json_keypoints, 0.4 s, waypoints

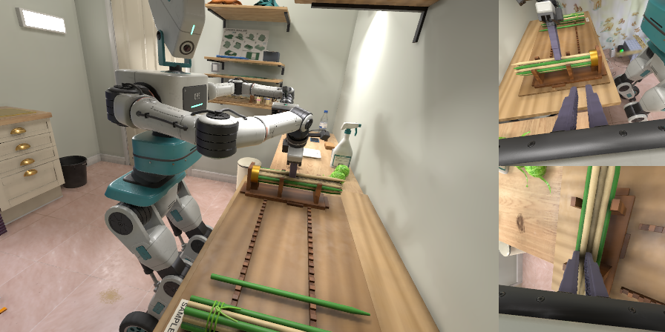R 521 31 121, 4 50 -87, 0 -87 -50, 11. L 441 282 217, -2 -82 -58, -100 3 0, 16. Base. Camera 495 -810 467, -16 91 -38, 98 20 8
{"right": {"points": [516.4, -28.8, 225.3, 521.3, 44.4, 129.0, 521.3, 17.4, 113.5]}, "left": {"points": [443.4, 380.3, 286.4, 422.8, 282.7, 217.3, 458.8, 281.8, 217.3]}, "base": [0.0, 0.0, 0.000]}

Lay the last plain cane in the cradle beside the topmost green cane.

{"right": {"points": [505.8, -28.7, 225.3, 510.1, 43.3, 128.3, 510.3, 18.6, 114.2]}, "left": {"points": [443.4, 380.2, 286.5, 422.8, 282.6, 217.3, 458.8, 281.7, 217.2]}, "base": [-0.1, 0.0, 0.000]}
